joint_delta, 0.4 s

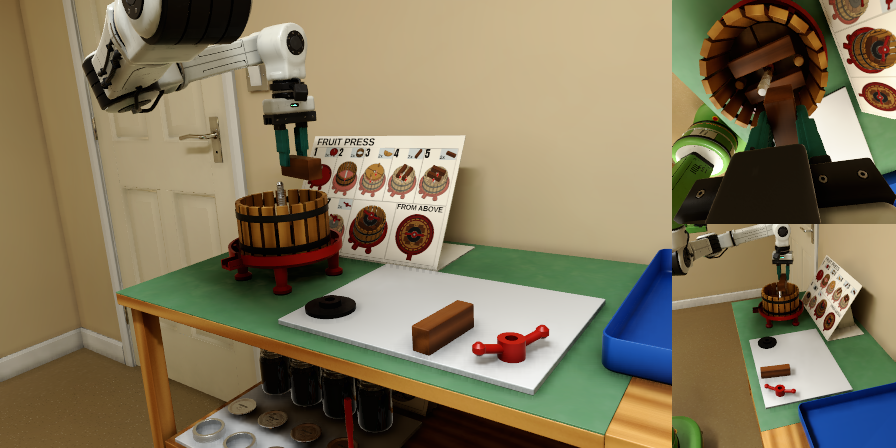R joints -75 77 78 83 -76 -100 -75, 779 282 251, 0 0 -100, 93 -36 0, 29. Torso joints 460. Base. Camera -77 -497 391, 76 61 -24, 61 -79 -7

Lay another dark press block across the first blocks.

R519508482384516512491471 B500500500
